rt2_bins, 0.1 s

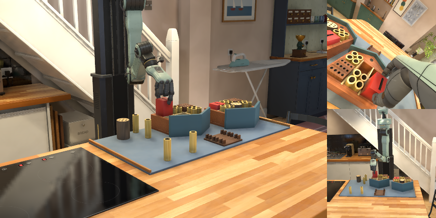R 456 -151 1084, 1 0 -100, 99 -11 1, 34, tips 20 19 148, 20 92 150, 8 53 78, -13 51 69. Base. Camera 1713 -1405 1494, -69 68 -25, 71 71 0

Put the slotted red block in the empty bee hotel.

0 128 128 124 128 128 128 212 128 128 128 128 128 128 128 128 128 128 128 128 128 128 128
